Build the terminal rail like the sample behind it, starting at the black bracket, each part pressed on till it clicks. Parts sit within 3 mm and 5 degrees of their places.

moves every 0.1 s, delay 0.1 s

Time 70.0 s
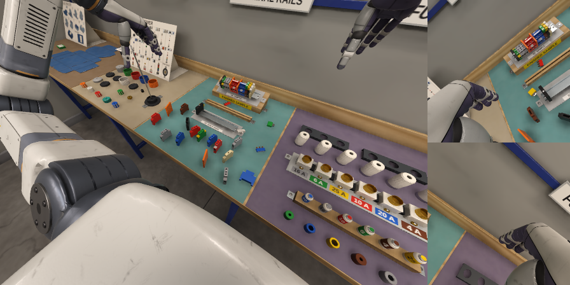C551 R584535349500600500559500581096t515488623i521606624m504606625r487607622l472604602e604512256 L447545372500600500441500419096t515512623i521394624m504394625r487393622l472396602e388554316 E536552

hold
R500499500 L500499500
R500495500e500495500 L500495500e500495500
R500489500e500489500 L500489500e500489500
R500484500e500483500 L500484500e500484500
R500480499e500480500 L500480499e500480500
R500476500e499478500 L500476500e501477501
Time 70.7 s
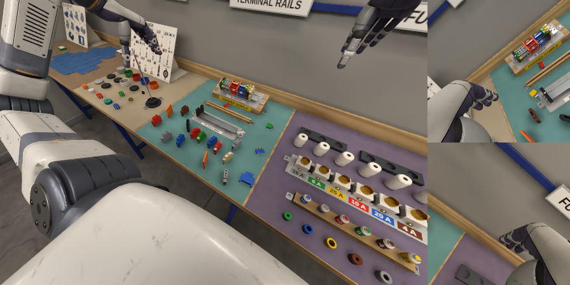C551 R584535349500600500559500581096t515488623i521606624m504606625r487607622l472604602e604511256 L447545372500600500441500419096t515512623i521394624m504394625r487393622l472396602e388553316 E536552

R500473500e498477500 L500473500e501476502
R500476500e499478500 L500476500e501478502
R500479500e500479500 L500480500e500480500
R500480500e500479500 L500480500e500479499
R500481500e501480500 L500481500e500480499
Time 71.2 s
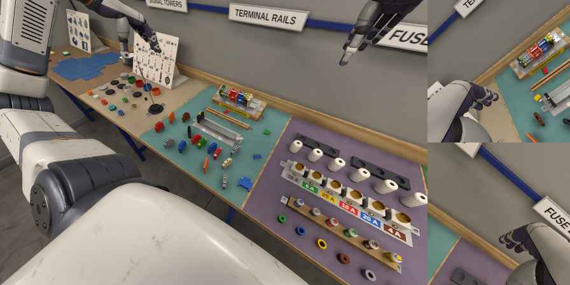C551 R584533349500600500559500581096t515488623i521606624m504606625r487607622l472604602e603512256 L447543372500600500441500419096t515512623i521394624m504394625r487393622l472396602e388553316 E536552

R500480500e501479500 L500480500e500479500
R500479500e500478500 L500479500e500478500
R500478500e500478500 L500478500e500478500
R500477500e500478500 L500477500e500478500
R500478500e500478500 L500477500e500477500
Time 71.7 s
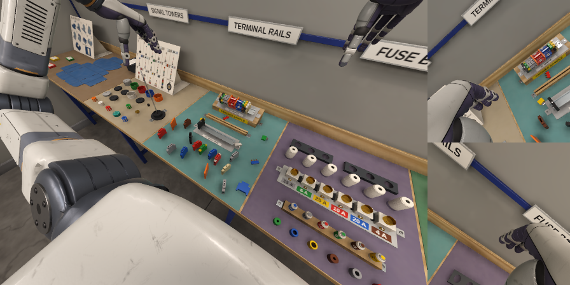C551 R584533349500600500559500581096t515488623i521606624m504606625r487607622l472604602e603510257 L447543372500600500441500419096t515512623i521394624m504394625r487393622l472396602e388552316 E536552

R500478500e500479500 L500478500e500478500
R500478500e500479500 L500479500e500479500
R500480500e500479500 L500480500e500480500
R500481500e500480500 L500481500e500480500
R500480500e500480500 L500480500e500480500
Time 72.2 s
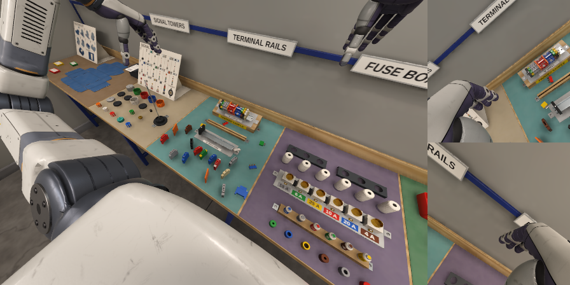C551 R584533349500600500559500581096t515488623i521606624m504606625r487607622l472604602e603511257 L447543372500600500441500419096t515512623i521394624m504394625r487393622l472396602e388552316 E536552

R500480500e500480500 L500480500e500480500
R500480500e500479500 L500480500e500479500
R500480500e500480500 L500480500e500480500
R500481500e501481500 L500481500e500481499
R500486500e502482500 L500485500e498482497
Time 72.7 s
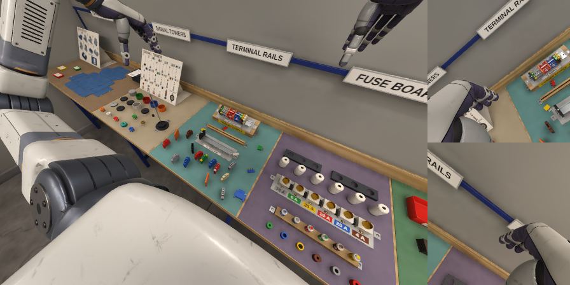C551 R584533349500600500559500581096t515488623i521606624m504606625r487607622l472604602e603511257 L447543372500600500441500419096t515512623i521394624m504394625r487393622l472396602e388552316 E536552

R500492500e502488500 L500491500e498488497
R500496500
hold
hold
hold
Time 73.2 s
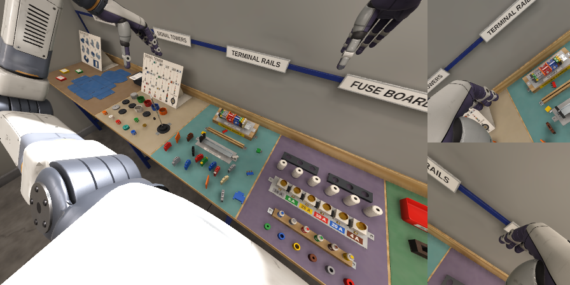C551 R584535349500600500559500581096t515488623i521606624m504606625r487607622l472604602e604512256 L447545372500600500441500419096t515512623i521394624m504394625r487393622l472396602e387554316 E536552

hold
hold
R499501500500500501500
R496503501500499503500
R492507502500497505500
R487510503500496508500
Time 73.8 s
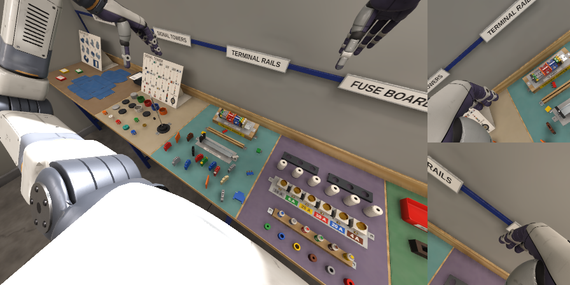C551 R582537349495600500556503583096t515488623i521606624m504606625r487607622l472604602e604514257 L447545372500600500441500419096t515512623i521394624m504394625r487393622l472396602e387554316 E536552

R482512504501495512500
R477513504501494515500
R473514503501493518500
R469514502501492521500
R466512502501492525500
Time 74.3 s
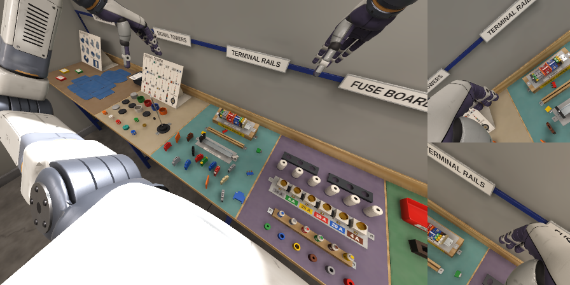C551 R566544351463593499542518589096t515488623i521606624m504606625r487607622l472604602e608523259 L447545372500600500441500419096t515512623i521394624m504394625r487393622l472396602e387554316 E536552

R464508500501492528500
R464503498502493531500
R466496496502494534500e510534499
R470489494501494537500e509536498
R475482493501495539500e508541496
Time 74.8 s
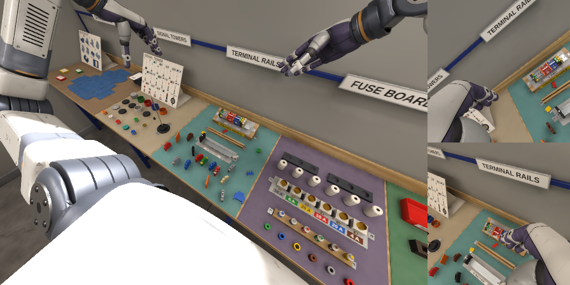C551 R546541349416555494514533593096t515488623i521606624m504606625r487607622l472604602e612541259 L447545372500600500441500419096t515512623i521394624m504394625r487393622l472396602e387554316 E536552

R482476492501497542500e507546494
R490468490499499545500e505547493
R498460488496499550500e502550491
R507454486493498554500e497551492
R517449483489496560500e493552492
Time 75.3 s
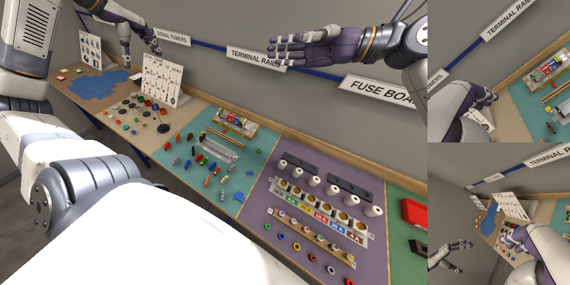C551 R543520343403479491484536592096t515488623i521606624m504606625r487607622l472604602e614566256 L447545372500600500441500419096t515512623i521394624m504394625r487393622l472396602e387554315 E536552

R527449481483493563500
R537454481479487565500
R546462482476481566500
R552476485474475566500e474547493
R555491488474469565500
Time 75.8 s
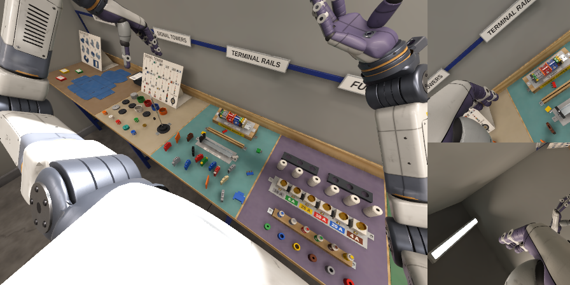C551 R567496334486401505427514567096t515488623i521606624m504606625r487607622l472604602e605592252 L447545372500600500441500419096t515512623i521394624m504394625r487393622l472396602e387554315 E536552

R554507491475464564500
R551523493476461563500
R546539495477460562500
R544554494478460562500
R541568491479462560500e465539472
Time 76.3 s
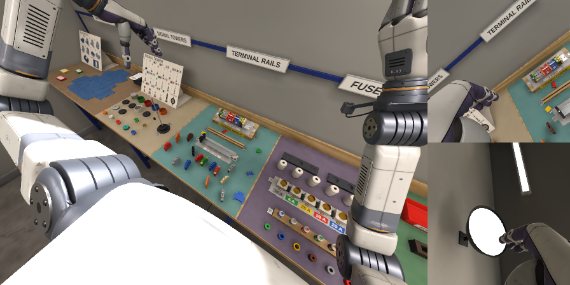C551 R597513333558451565425436518096t515488623i521606624m504606625r487607622l472604602e588614244 L447545372500600500441500419096t515512623i521394624m504394625r487393622l472396602e387554315 E536552

R540581486479468556500
R540591479478477550500
R541597470477485544500e478527450
R540598461476492538500e482521447
R539597451474496533500e488515443
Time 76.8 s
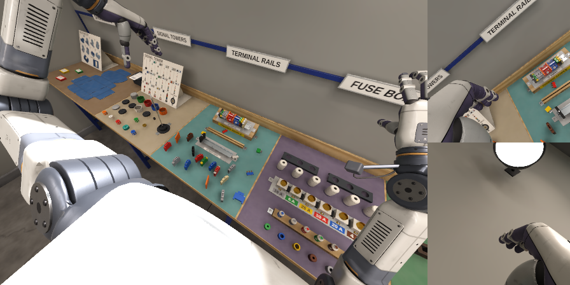C551 R620570318533537587499408539096t515488623i521606624m504606625r487607622l472604602e575629219 L447545372500600500441500419096t515512623i521394624m504394625r487393622l472396602e387554315 E536552

R535591443474499529500e492509442
R528581436475501526500e494504443
R522571432476503524500e495499444
R515561430477503522500e496495447
R509549431479503520500e497492451
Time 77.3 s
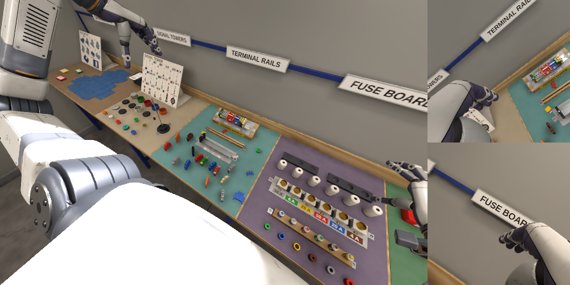C551 R631608285510577564534437570096t515488623i521606624m504606625r487607622l472604602e572631188 L447545372500600500441500419096t515512623i521394624m504394625r487393622l472396602e387554316 E536552

R504538434481503518500e499489455
R501530438482503517500e500487458
R499522444484503515500
R497516449485503513500
R496511454487503511500
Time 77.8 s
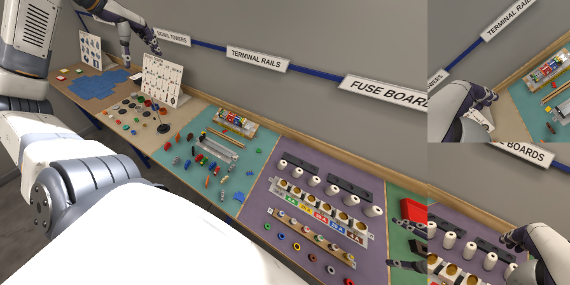C551 R630624249485592535553478581096t515488623i521606624m504606625r487607622l472604602e570624167 L447545372500600500441500419096t515512623i521394624m504394625r487393622l472396602e387554316 E536552

R495507460488502510500
R495504467490502509500
R496502473492502507500
R497501479494501505500
R498500484495500504500
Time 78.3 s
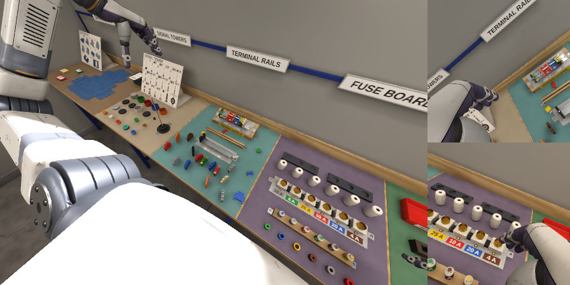C551 R627626234474594523558496581096t515488623i521606624m504606625r487607622l472604602e570619157 L447545372500600500441500419096t515512623i521394624m504394625r487393622l472396602e387554316 E536552

R498500490
R499500496498500501500
R500500499
hold
hold
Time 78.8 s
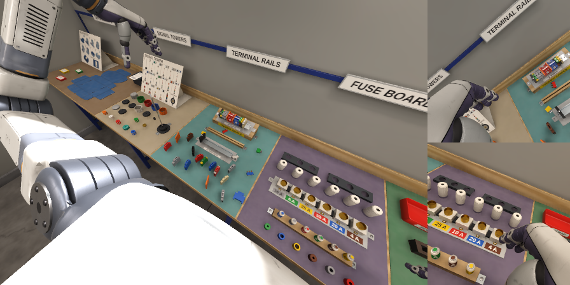C551 R626626231472594520558500581096t515488623i521606624m504606625r487607622l472604602e571617155 L447545372500600500441500419096t515512623i521394624m504394625r487393622l472396602e387554316 E536552

B500502500
B500507500
B500514500
B500523500
B499531500
B499538500
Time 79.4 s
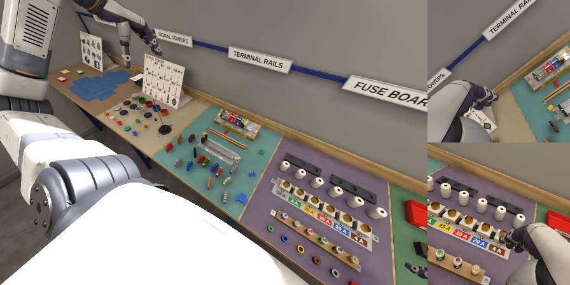C551 R626626231472594520558500582096t515488623i521606624m504606625r487607622l472604602e568617157 L447545372500600500441500419096t515512623i521394624m504394625r487393622l472396602e385554317 E536552

B500544500
B500550500
B499555500
B499560500
B500563500
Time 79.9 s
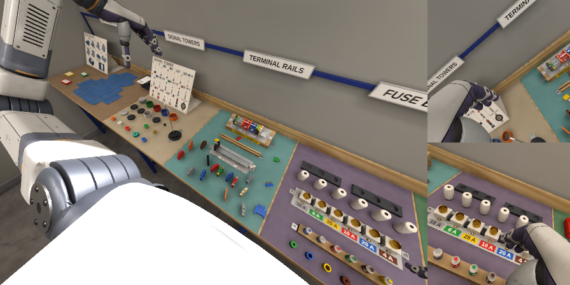C551 R626626231472594520558500582096t515488623i521606624m504606625r487607622l472604602e567617157 L447545372500600500441500419096t515512623i521394624m504394625r487393622l472396602e384554318 E536552

B499566500
B499570500
B499571500
B499573500
B500572500
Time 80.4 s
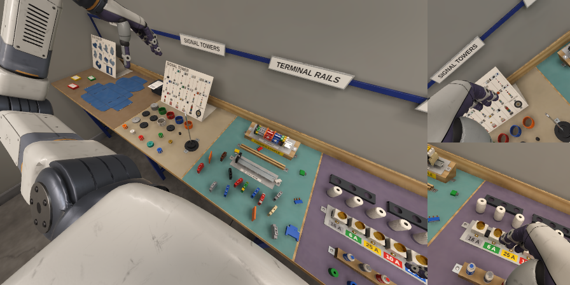C551 R626626231472594520558500582096t515488623i521606624m504606625r487607622l472604602e567617157 L447545372500600500441500419096t515512623i521394624m504394625r487393622l472396602e384554318 E536552

B499571500
B499568500
B499566500
B499562500
B500558500
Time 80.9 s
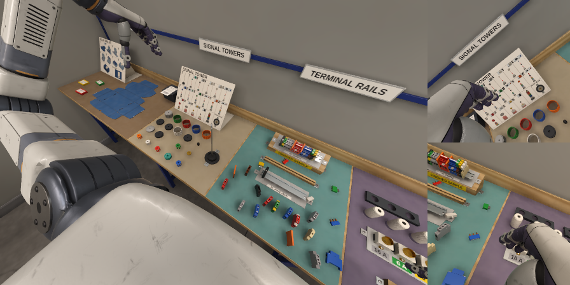C551 R627626231472594519558500581096t515488623i521606624m504606625r487607622l472604602e568617157 L447545372500600500441500419096t515512623i521394624m504394625r487393622l472396602e385554317 E536552

B499554500
B499548500
B500541500
B500534500
B500527500
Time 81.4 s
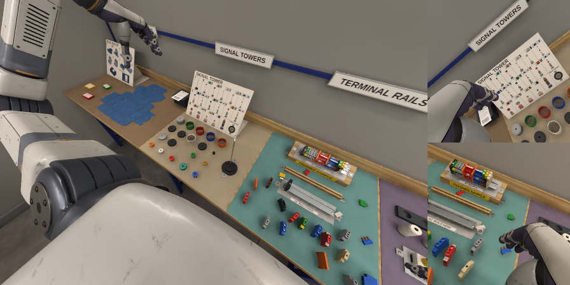C551 R627626231472594519558500581096t515488623i521606624m504606625r487607622l472604602e570617156 L447545372501600500441500419096t515512623i521394624m504394625r487393622l472396602e387554316 E536552

B499519500
B499512500
hold
hold
hold
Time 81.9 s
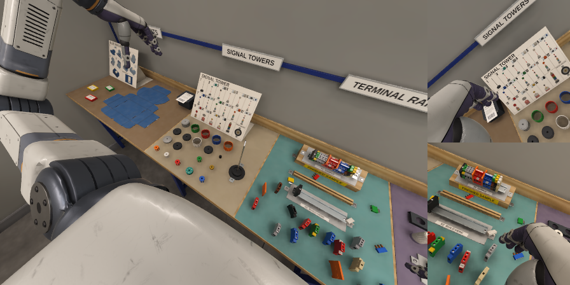C551 R627626231472594520558500581096t515488623i521606624m504606625r487607622l472604602e571617155 L447545372501600500441500419096t515512623i521394624m504394625r487393622l472396602e388554315 E536552

hold
hold
hold
hold
hold
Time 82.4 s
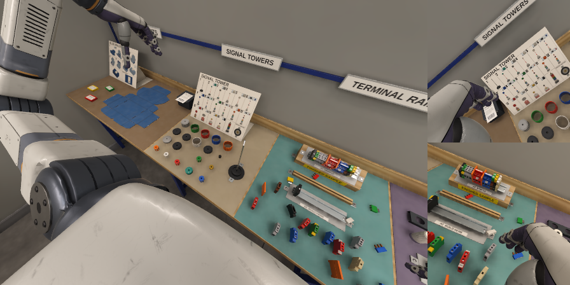C551 R627626231472594520558500582096t515488623i521606624m504606625r487607622l472604602e571617155 L447545372500600500441500419096t515512623i521394624m504394625r487393622l472396602e388554315 E536552

hold
hold
hold
E490501
E466502
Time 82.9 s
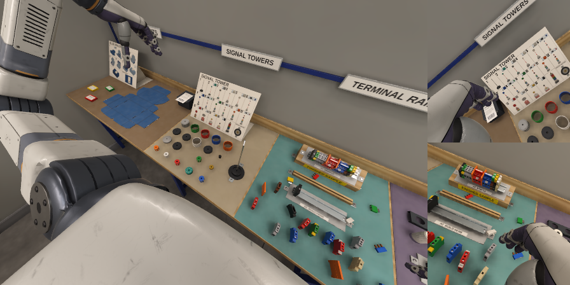C551 R627626232472594519557500582096t515488623i521606624m504606625r487607622l472604602e571617156 L446545372500600500442500419096t515512623i521394624m504394625r487393622l472396602e387554315 E535552

E433504
E402506
E382507
E378508
E391507
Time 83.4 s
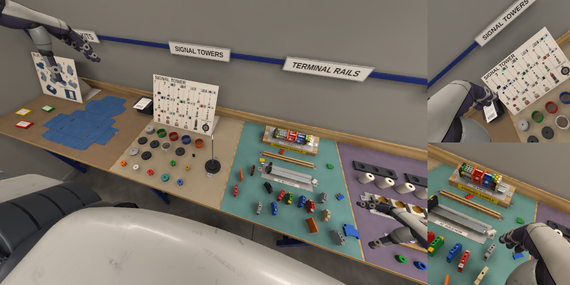C553 R612625291466594504512500599096t515488623i521606624m504606625r487607622l472604602e599617198 L386544330500600500487500401096t515512623i521394624m504394625r487393622l472396602e361553252 E507553

E421505
hold
hold
hold
hold
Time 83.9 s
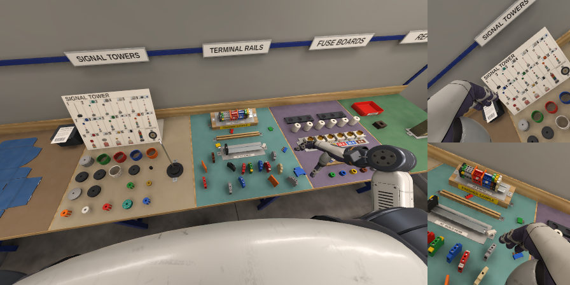C554 R592625319466594495485500599096t515488623i521606624m504606625r487607622l472604602e604616225 L364544296500600500514500401096t515512623i521394624m504394625r487393622l472396602e361553214 E492554

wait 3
Rm500499500
Ri498500500m500488501r500494501l500499501
Ri496500500m500457488r500467498l502482507
Ri495500500m501442464r502439474l505451500
Rm502458455r502446453l507438474
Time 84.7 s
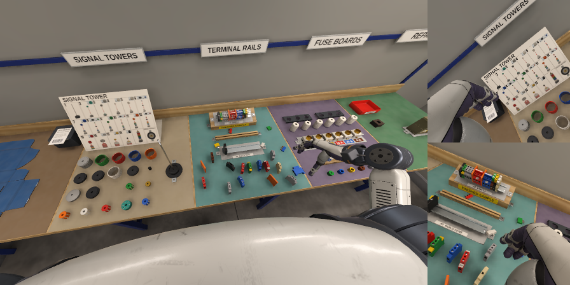C554 R592625319466594495485500599081t515488623i517606624m504562611r486568617l473581609e604616226 L364544295500600500514500401096t515512623i521394624m504394625r487393622l472396602e361553213 E491554

Ri498500500m502482466r504471452l505458452
Rm501496486r502495473l504485462
Rm500498493r500499489
Rr500500495l500501495
R496498501500500499500t500510501i500490501m500500497l500501496
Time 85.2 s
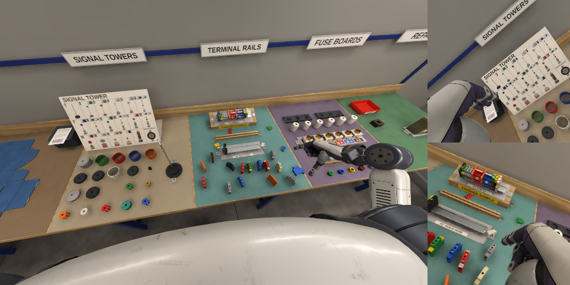C554 R591625319466594495485500599071t515488623i515605624m506543575r490540567l479538561e604616226 L364544295500600500514500401096t515512623i521394624m504394625r487393622l472396602e361553213 E491554

R488493503501501497500t500512501i500489501
R474493507501501495500t500514501i500486501
R457501512501502492500t500512500i500488500
R445512516501502491500t500506501i500493501
R441520517502502491500t501524498i501476498m500500497r500500498l500500498e482516521
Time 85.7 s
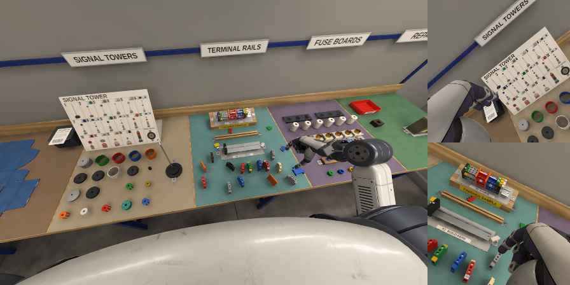C554 R575626324477597497487500599044t515506625i515586625m506544574r490540566l479539560e603619232 L364544295500600500514500401096t515512623i521394624m504394625r487393622l472396602e361553214 E491554

R443528516501502491500t500506500i500494500m500500499r500501500l501500500e474519520
R449535514501502492500t501524496i502478496m500500498r500500498l500500499e470518514
R457542511501502493500t499491500i499511500m500500502r500500501l500500501
R467547508501502494500
R479544505501501495500
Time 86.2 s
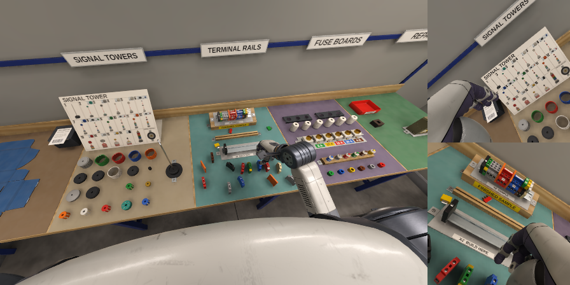C554 R550646331491600499491501600031t515515624i515579625m506544574r490540566l479539559e588627237 L364544295500600500514500401096t515512623i521394624m504394625r487393622l472396602e361553213 E491554

R490536502
R497524501
R500511500
hold
hold
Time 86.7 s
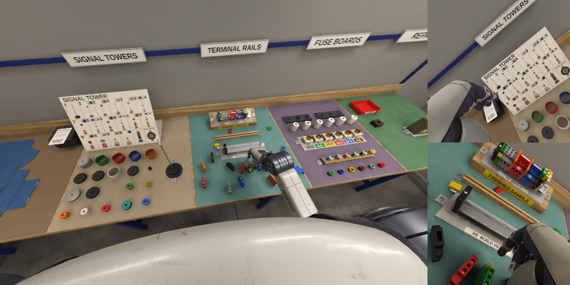C554 R548656332493600499491500600040t515509624i515584625m506544575r490540566l479539559e585628235 L364544295500600500514500401096t515512623i521394624m504394625r487393622l472396602e361553213 E491554

hold
R500512500
R500524500
R500524499
R500516499
R500508500
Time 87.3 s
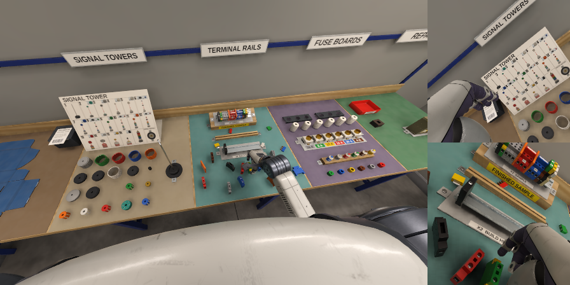C554 R548664332493600499491500600040t515509624i515584625m506544575r490540566l479539559e584628232 L364544295500600500514500401096t515512623i521394624m504394625r487393622l472396602e361553213 E491554

R500503500
hold
hold
Rt500507500i500494500
hold
Ri500495500
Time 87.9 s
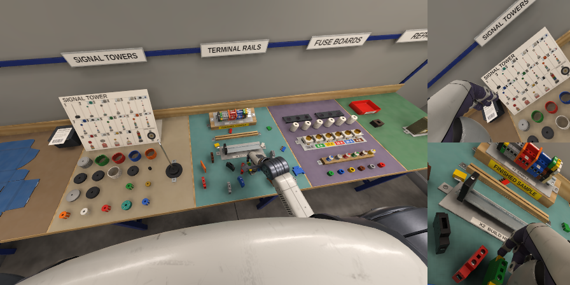C554 R548666332493600499491500600033t515514624i515580625m506544575r490540566l479539559e584628232 L364544295500600500514500401096t515512623i521394624m504394625r487393622l472396602e361553213 E491554

Rt500504500i500495500
Rt500499500i500499500
Rt501503500i501496500m500500499r500500499l500500499
Rt501508499i501492499m500500497r500500497l501500498
Rt501511499i501489499l501500497
Rm500500497r500500497
Rt501512498i501488498m500500497r500500497l501500497
